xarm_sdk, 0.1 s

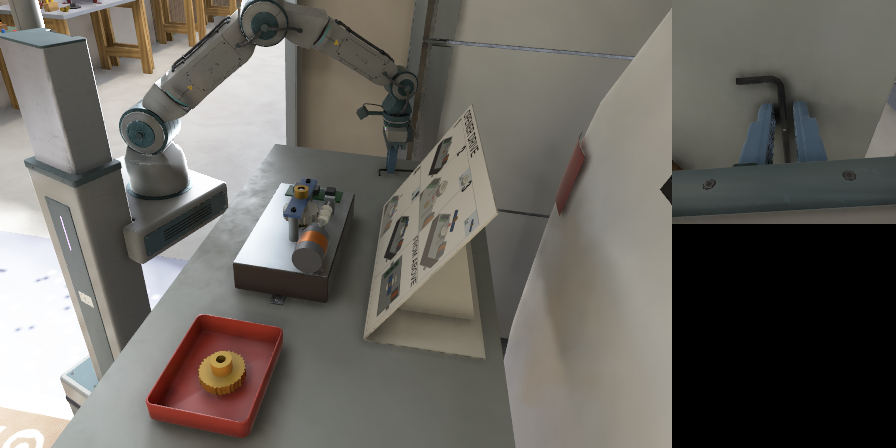R 423 -486 12, -1 -1 -100, 86 51 -1, 16. Base. Camera -649 -911 573, 73 40 -55, 50 -86 5
arm.set_servo_cartesian([422.7, -486.5, 12.2, -179.4, 0.1, 120.9])
arm.set_gripper_position(121)
base.move(0.0, 0.0, 0.0)

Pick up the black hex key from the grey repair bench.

arm.set_servo_cartesian([423.0, -486.9, 11.8, -179.4, 0.1, 120.9])
arm.set_gripper_position(0)
base.move(0.0, -0.1, 0.0)
